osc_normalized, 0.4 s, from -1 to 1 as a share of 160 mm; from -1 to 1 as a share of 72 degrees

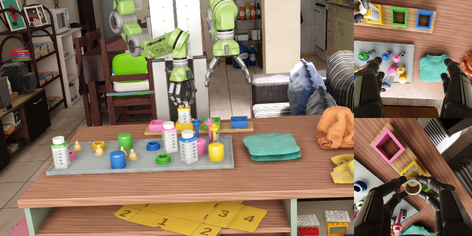R 389 24 119, 0 0 -100, -72 70 0, 23, tips 19 -21 146, 18 19 147, -18 18 147, -18 -19 147. L 541 193 230, -1 0 -100, 2 100 0, 126, tips 18 74 147, 18 -74 147, -18 -74 147, -18 74 147. Base. Camera 2099 88 594, -95 -5 -30, -3 100 -8

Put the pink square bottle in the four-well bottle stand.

[0.252, -0.053, 0.238, 0.000, 0.000, 0.000, 0.24, 0.000, -0.049, 0.001, 0.000, 0.056, 0.000, 0.000, 0.054, -0.001, 0.000, -0.049, -0.001, 0.000, 0.000, 0.000, 0.000, 0.000, 0.000, -1.00, 0.000, 0.000, 0.000, 0.000, 0.000, 0.000, 0.000, 0.000, 0.000, 0.000, 0.000, 0.000, 0.000, 0.000, 0.000]
